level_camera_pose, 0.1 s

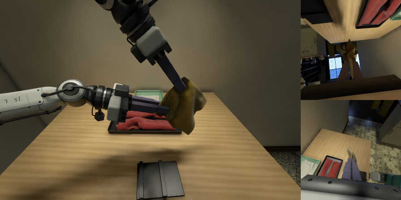R 83 153 297, 59 80 8, 14 0 -99, 3. L 44 234 296, 95 29 13, -13 0 99, 13. Base. Head 0 34. Camera 453, 0 57 82, 100 0 0
R521538324559580508514500401003 L511558324595529513487500599013 B500500500 E500500

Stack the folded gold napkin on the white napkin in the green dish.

R521538324559580508514500401000 L510558324594532513487500599016 E500501
